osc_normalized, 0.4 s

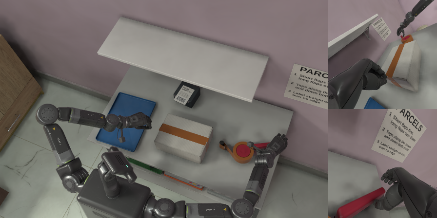R 647 -590 54, 44 2 -90, 82 -42 39, 62, tips 15 8 124, 21 85 125, 4 85 125, -13 85 122, -28 88 110. L 466 47 172, 22 -26 -94, -61 71 -34, 0, tips 15 -44 124, 21 -55 125, 4 -50 125, -13 -51 122, -28 -53 110. Base. Camera -232 -532 1856, 42 28 -86, 37 -92 -11

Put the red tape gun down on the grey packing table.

[0.201, 0.216, 0.020, 0.008, 0.006, -0.011, -0.27, 0.001, 0.007, -0.001, 0.000, 0.000, 0.000, 0.000, 0.000, 0.000, 0.000, 0.000, 0.000, 0.000, 0.000, 0.000, 0.000, 0.000, 0.000, 0.000, 0.000, 0.000, 1.00, 0.000, 0.000, 0.000, 0.000, 0.000, 0.000, 0.000, 0.000, 0.000, 0.000, 0.000, 0.000, 0.000, 0.000, 0.000, 0.000, 0.000, 0.000]
